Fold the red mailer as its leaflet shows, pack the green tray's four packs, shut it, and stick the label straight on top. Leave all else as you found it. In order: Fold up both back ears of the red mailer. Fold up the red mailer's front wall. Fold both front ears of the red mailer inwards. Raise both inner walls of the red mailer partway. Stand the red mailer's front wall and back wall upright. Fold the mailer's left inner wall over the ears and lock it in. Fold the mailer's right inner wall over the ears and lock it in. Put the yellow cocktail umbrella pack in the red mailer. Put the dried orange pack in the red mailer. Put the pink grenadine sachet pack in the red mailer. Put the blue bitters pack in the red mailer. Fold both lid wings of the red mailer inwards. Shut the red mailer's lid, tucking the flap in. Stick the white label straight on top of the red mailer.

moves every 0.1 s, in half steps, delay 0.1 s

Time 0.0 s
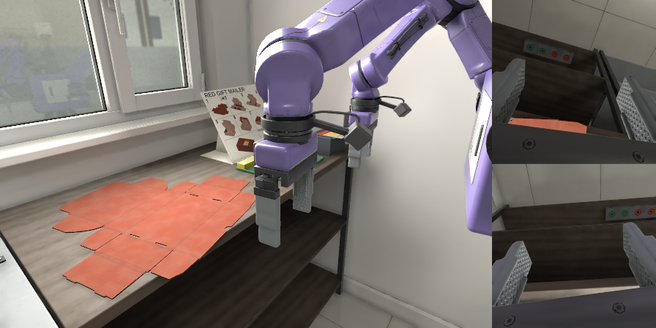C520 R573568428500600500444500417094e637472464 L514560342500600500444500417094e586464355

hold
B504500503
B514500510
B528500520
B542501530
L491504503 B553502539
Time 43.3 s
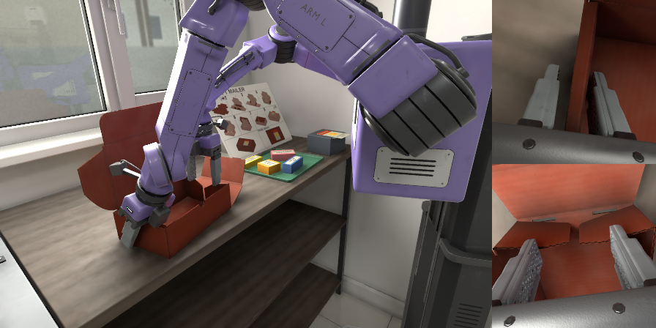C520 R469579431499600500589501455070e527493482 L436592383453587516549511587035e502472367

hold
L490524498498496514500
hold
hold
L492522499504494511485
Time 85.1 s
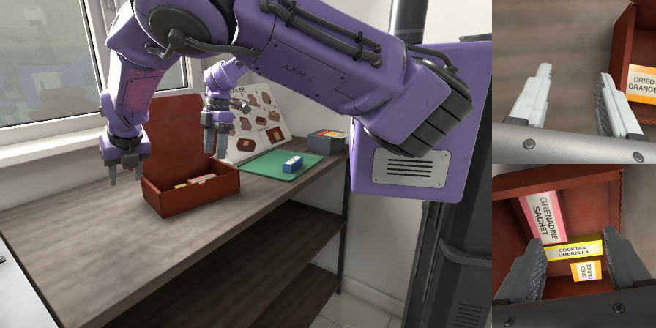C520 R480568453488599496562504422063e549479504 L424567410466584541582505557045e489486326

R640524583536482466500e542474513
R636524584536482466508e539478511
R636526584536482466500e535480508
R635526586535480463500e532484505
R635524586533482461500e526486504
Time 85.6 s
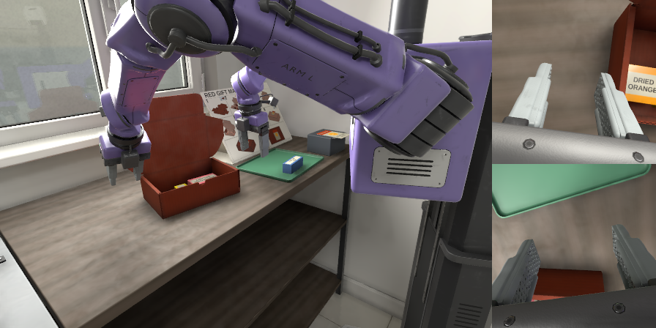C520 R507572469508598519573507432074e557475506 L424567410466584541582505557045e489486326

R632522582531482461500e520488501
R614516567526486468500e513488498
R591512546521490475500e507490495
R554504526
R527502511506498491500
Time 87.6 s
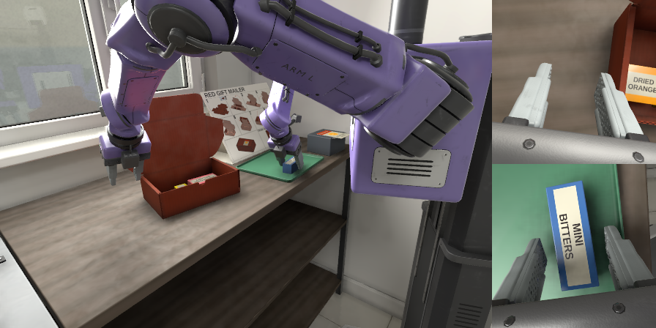C520 R537591487530585544583500444036e552480507 L424567410466584541582505557045e489486326

hold
hold
hold
R498476500
R491450494498496500500
R475430481484474497500
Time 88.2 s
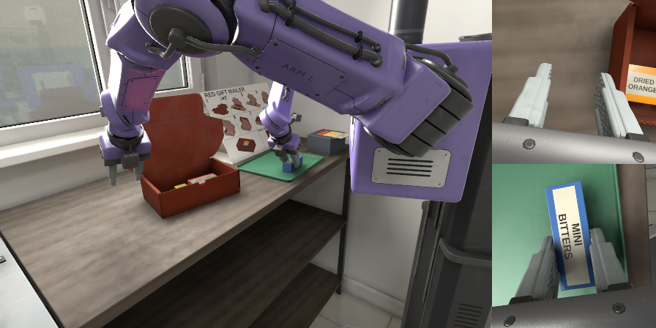C520 R537589487529585544583500444033e552479507 L424567410466584541582505557045e489486326

R459428468471448493500e561492533
R444436460459424491500e562518551
R437446456455412492500e554534554
R433454454456404494500e540542550
R433458452460400499500e531546544
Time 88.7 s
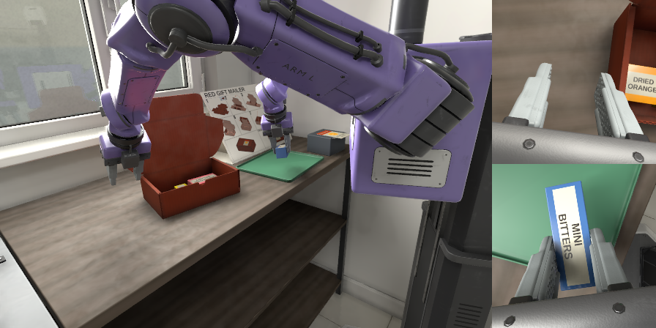C520 R525574478514594530599486497033e566480516 L424567410466584541582505557045e489486326

R431458452465398504500e522546536
R431458452468398509500e517546531
R429460451473396514500
R428464449477396516500
R426468449480396521500
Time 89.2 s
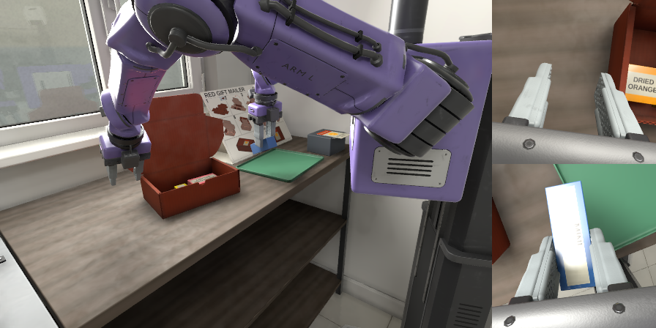C520 R509564467492599509571499570033e569489522 L425567410466584541582505557045e489486326

R424472446483396526500
R422480446488396532500e486544512
R422488446494398535500e476548508
R422500446497400540500
R422510446500400545500
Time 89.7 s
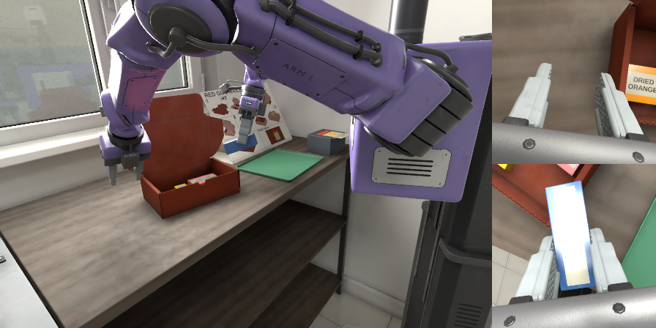C520 R494560457474596489507513599033e566496524 L425567410466584541582505557045e489486326

R422522448504402549500
R425530452508410550500
R432538462506438538500
R440538471
R460528483
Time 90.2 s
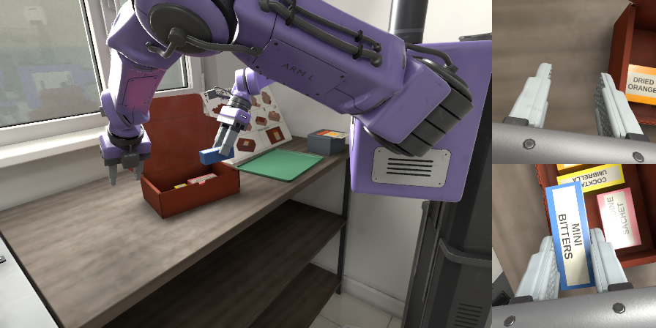C520 R476567447457585469442501582033e558507523 L424567410466584541582505557045e489486326

hold
R497506495
hold
hold
hold
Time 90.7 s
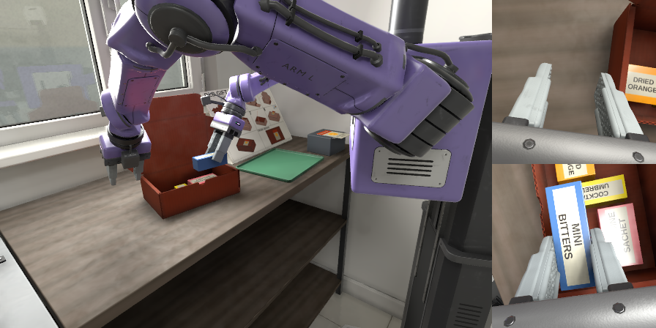C520 R474569446457585469442500582033e555508522 L425566410466584541582505557045e489486326

hold
hold
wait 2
R498518500e498516502
R498540500
R500564500
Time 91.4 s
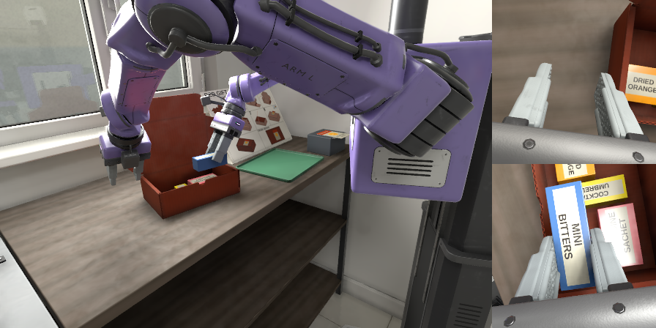C520 R474569446457585469442500582033e555508522 L424567410466584541582505557045e489486326

R500576500502498502500
R502580500
R502578500
R502560500e492532497
R500542500500500500510
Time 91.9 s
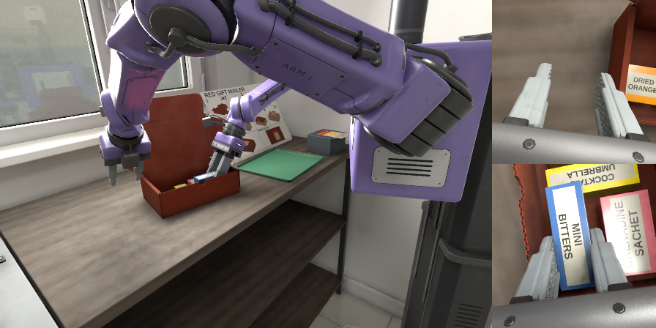C520 R473585446457585469441499581033e553515521 L424567410466584541582505557045e489486326

R500520500500500500507
hold
hold
hold
hold
hold
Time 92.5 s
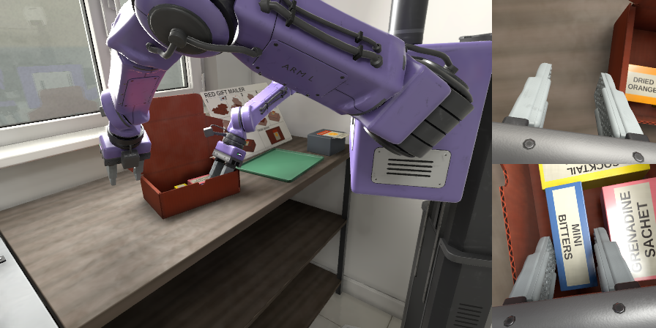C520 R473591446457585469441500581040e552518520 L424567410466584541582505557045e490486326

R500476500
R502450500
R503410505
R510390512500504498500e528454513
R518392523499522492500
R529412533499544482500
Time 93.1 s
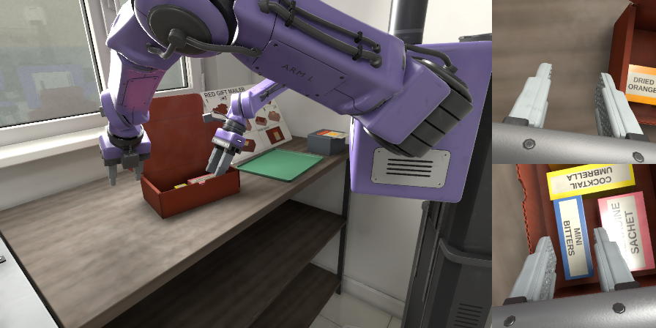C520 R474575447456585470443500582040e556510522 L424567410466584541582505557045e489486326

R534434538500566476500
R532444538501582474514
R532452538502592476500e496432477
R529454542504598478518e493432472 L499498504500502500513
R522462550507600485500e491434468 L498490524500508498500
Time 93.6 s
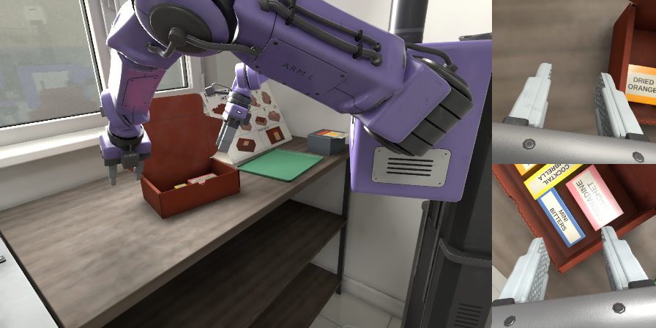C520 R481561455461592492494506600069e558496520 L424567410466584541582505557045e489486326

R512468559508598489521e490436466 L497478552502514498529
R497480562509590495500 L494468580505522497500e474542530
R485488560508580499500 L494460603507528497500e464578532
R474496554508562501500 L492462602507526497515e461600536
R461498548506538501500 L487474589506518499500e469584549
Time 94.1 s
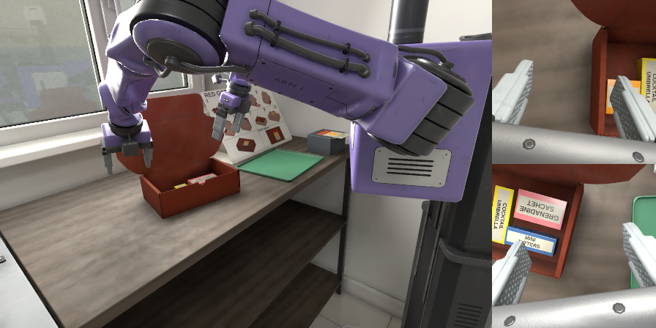C520 R482555468471593521559500581094e556485513 L424561425474584548590502544092e484498332

R459498538 L487488565504508499500e483548550
R474500522 L493496539
R490500510
hold
hold
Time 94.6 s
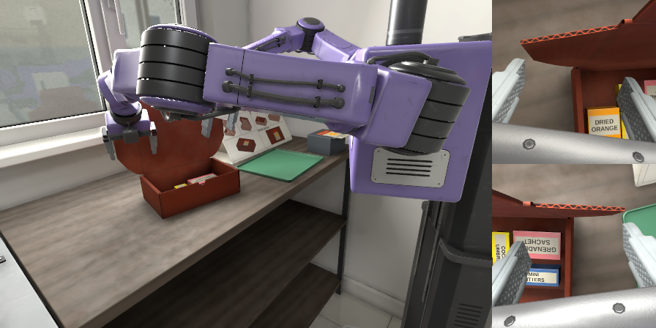C520 R476555474473593526568499574094e554485512 L422559436478583551592500539094e482504339

hold
hold
hold
L502498502
L500498502
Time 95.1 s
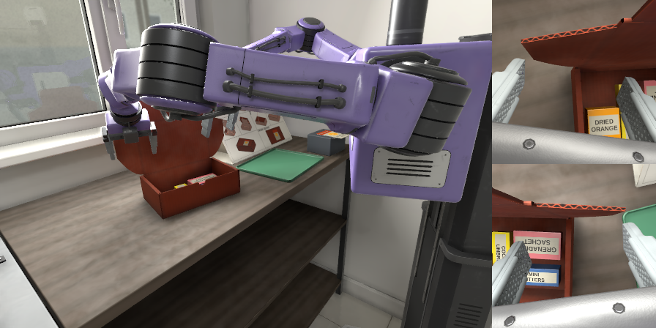C520 R476555474473593526568499574094e554485512 L422558436478583551592501540094e482504339

hold
hold
hold
hold
R492500511496500497500 L494500509498500500500
R482500521494498497500 L489498518494498497500e498510534
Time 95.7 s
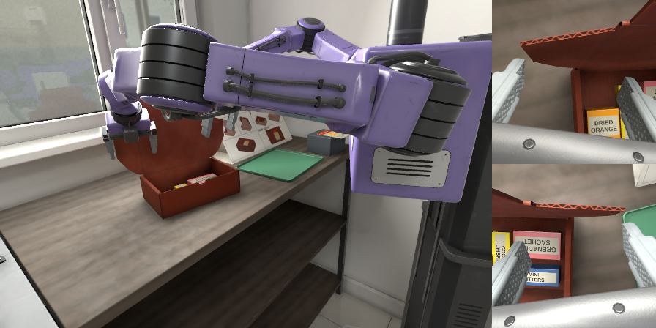C520 R476555474473593526568499574094e554485512 L422558436478583551592501540094e482504339

R474500532493498495500 L483498528492498497500e497516550
R472500532493498495500 L485500528493498495500e500518549
R477498518 L494502523e500512536
R484498501 L504500513498498498500
R492498488500506500500 L511500504500494500500
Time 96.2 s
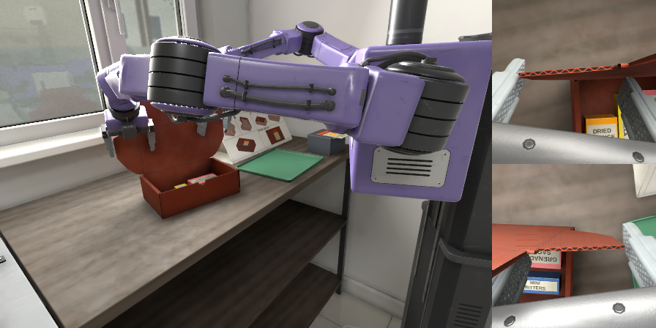C520 R471555479476595521567500574094e553488513 L419558441480586547591500540094e481507349

R497498483502512502500 L514498498500488502500
R501498480502522502500 L519498497500480502500
R504498476500526500500 L523498496500474500500
R507498469500526500500 L530498489500474500500
R510498463500520500491 L536498482500480500491
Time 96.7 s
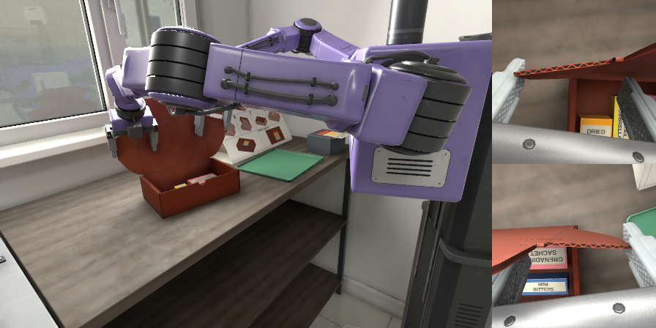C520 R471555476480595525576499565094e550484508 L422558440473586543585500553094e482502345

R515498458500512502500 L537498476
R519500459500506502470 L535498474500496500473
R515500462 L532500477
R506500467500500500475 L531500485500500500475
R497498473 L529500495e503494482
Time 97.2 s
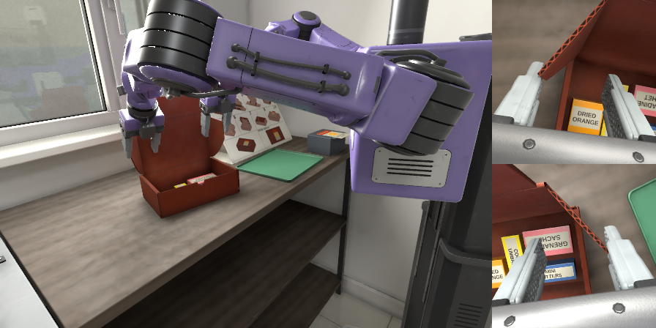C520 R474555468481594527581500559046e548481504 L429558435469586541581501559046e484497338

R494500479500500500465 L522498500500502500465e500502490
R498500489 L512500500e499504496
R505500497 L501500496502500500500
R507504495505498505500e500500500 L503504494508500503500
R510508490514498511500 L508508491514500511500
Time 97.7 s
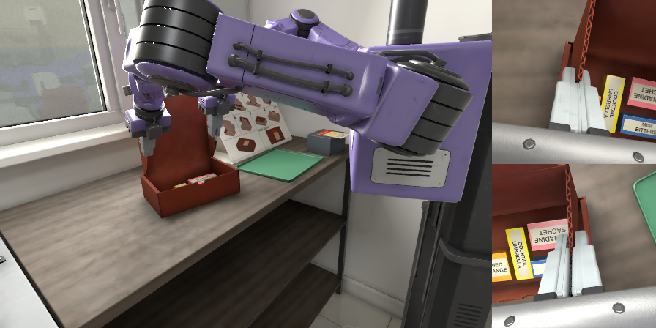C520 R474555465481594527581500559006e546480502 L431558434469586542581500559002e484497336

R514516480525498519500 L513516484525500519500
R517524472534500524500 L516522478532502524500
R519528471538500529500 L519526475536502527500e509530422
R519530473538500529500 L520528477536502527500
R516530476536500527500e466482417 L519530483534502526500
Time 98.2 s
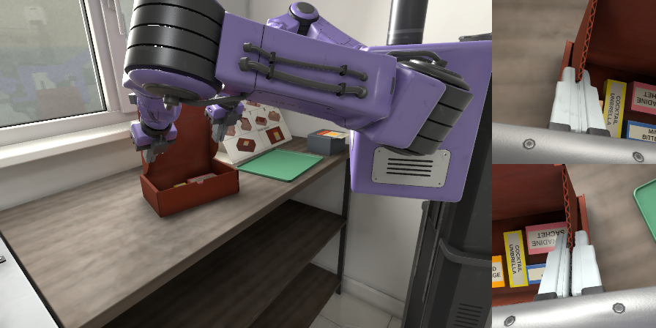C520 R477559460467583546581500559006e542475491 L434562430456569558580500560002e485501321

R513532482534500526500e462490412 L517530487532502524500
R511532484534498524500 L514528490530502524500
R509532485532498524500 L512528490528502523500
R508528489527498519500 L509524493523504518500
R507522493522498516500 L509520497518504515500e524596476
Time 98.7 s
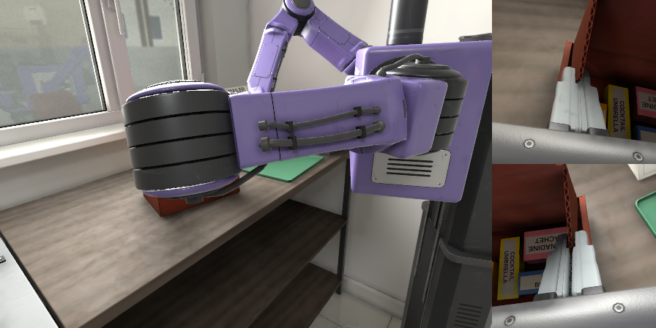C520 R480565456455563563581500559006e536473475 L437568427447545572580500560002e487520310

R507518497518500513500 L506516501514504513500e536616478
R507518497516500511500 L508516503514504511500e553642485
R507518497516500511500 L503516494514502513500e568648492
R505516497513498508500 L496514487510500510500e563614497
L494510487e541566499
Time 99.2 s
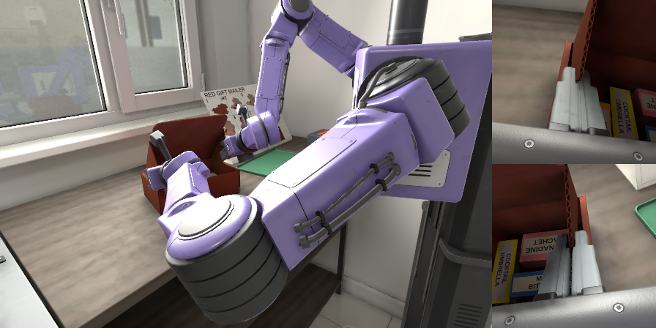C520 R482570455449549571581500558006e532475461 L438572427444529578581499559002e497547305

hold
R502502502
hold
hold
hold
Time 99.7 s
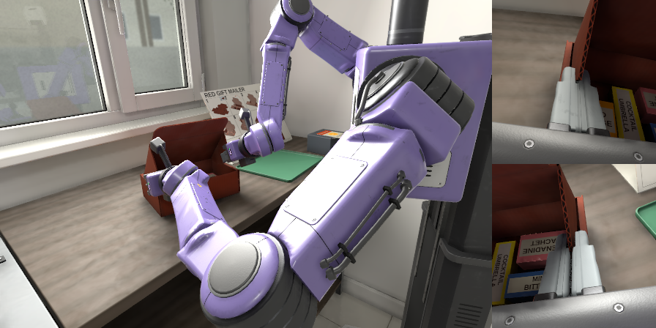C520 R482571455447545572581500559006e531476458 L437573425443525578581500559002e502555305

hold
L496500499
hold
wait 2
R500502502500500500524
hold
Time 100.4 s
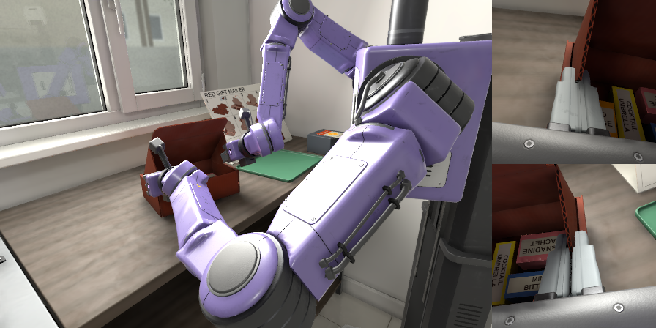C520 R482571455447545572581500559006e531476458 L437573425444525579581500558002e502555305

hold
R500500500
R505498497
R517488483
R533470463e518478479
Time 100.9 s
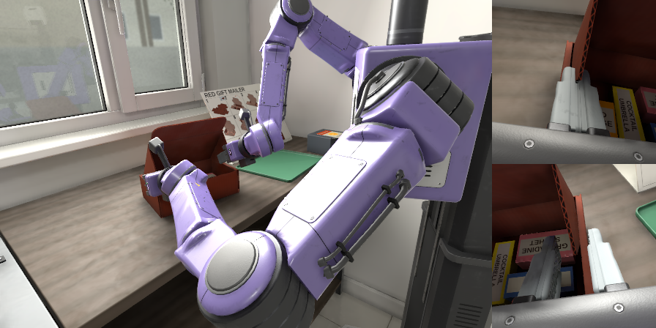C520 R483570454447545572581500559030e531476457 L437573425443526578581500559002e501554305

R545444439496502501500e533462475
R546420423487508506503e545448484
R537408417461522514500e554440514
R520402422434538519508e557442548
R499400433417552522500e553452570
